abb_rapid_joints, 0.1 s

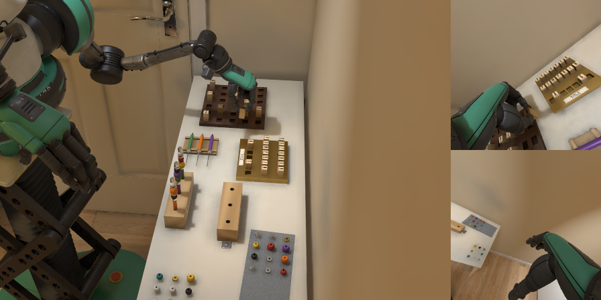R joints 99 79 -45 121 -88 104 -140, 368 -307 479, -1 0 -100, 100 0 -1, 96, tips 15 -12 123, 21 106 124, 4 106 125, -13 107 122, -28 104 102. L joints 0 31 15 116 26 -80 13, 453 396 106, 0 1 -100, -98 -22 0, 3, tips 15 -35 124, 16 -60 125, 6 -45 63, -10 -42 56, -22 -42 50. Torso joints 305. Base. Camera 795 -789 1036, -24 71 -66, 95 31 0
T_ROB_R: MoveAbsJ [98.5,79.2,-45.4,121.2,-88.0,104.3,-140.0], vmax, fine, tool0;
T_ROB_R: g_MoveTo 96.0;
T_ROB_R: Set_thumb [15.0,-12.1,123.1];
T_ROB_R: Set_index [21.1,105.7,124.2];
T_ROB_R: Set_middle [4.0,106.3,125.3];
T_ROB_R: Set_ring [-12.5,106.7,121.6];
T_ROB_R: Set_little [-28.1,104.4,102.2];
T_ROB_L: MoveAbsJ [0.0,31.2,14.9,116.1,25.7,-79.9,13.1], vmax, fine, tool0;
T_ROB_L: g_MoveTo 2.8;
T_ROB_L: Set_thumb [15.4,-34.8,124.1];
T_ROB_L: Set_index [15.8,-60.5,125.1];
T_ROB_L: Set_middle [6.1,-44.6,63.1];
T_ROB_L: Set_ring [-9.7,-42.5,55.8];
T_ROB_L: Set_little [-22.0,-41.7,50.5];
Set_torso [304.5];
Set_base [0.0,0.0,0.0];

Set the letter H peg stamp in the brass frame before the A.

T_ROB_R: MoveAbsJ [98.5,79.2,-45.3,121.2,-87.9,104.3,-140.0], vmax, fine, tool0;
T_ROB_R: Set_thumb [14.9,-12.0,123.1];
T_ROB_L: MoveAbsJ [5.9,29.1,7.4,112.3,20.5,-79.3,16.8], vmax, fine, tool0;
T_ROB_L: g_MoveTo 0.0;
T_ROB_L: Set_thumb [16.2,-48.2,119.6];
T_ROB_L: Set_index [17.7,-47.6,120.8];
T_ROB_L: Set_middle [6.1,-44.1,63.7];
T_ROB_L: Set_ring [-9.8,-42.7,55.6];
T_ROB_L: Set_little [-21.3,-40.9,51.2];
Set_base [0.0,0.1,0.0];
